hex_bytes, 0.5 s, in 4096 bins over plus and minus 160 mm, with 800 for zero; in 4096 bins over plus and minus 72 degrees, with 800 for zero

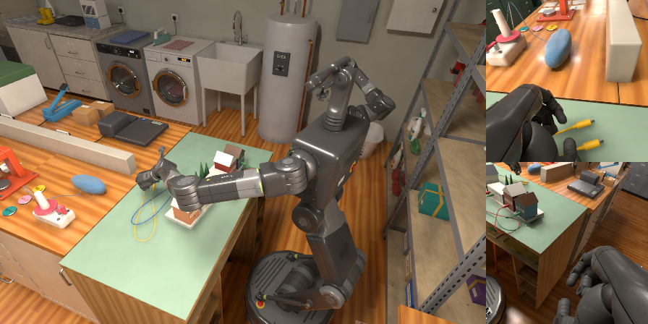R 467 734 1442, -7 92 -40, -99 0 16, 8, tips 18 30 106, 18 64 108, 6 43 74, -10 40 66, -22 39 60. L -423 940 1000, -7 88 46, 99 0 14, 11, tips 17 -29 106, 18 -65 107, 6 -43 74, -10 -40 66, -21 -39 59. Base. Camera 1865, 1 63 78, 100 -2 0

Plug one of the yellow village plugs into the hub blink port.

800800800800800800E8E800800800800800800800800800800800800800800800820829A057DF7FC83EE19800800800800800800800800800800800800800800800800800800
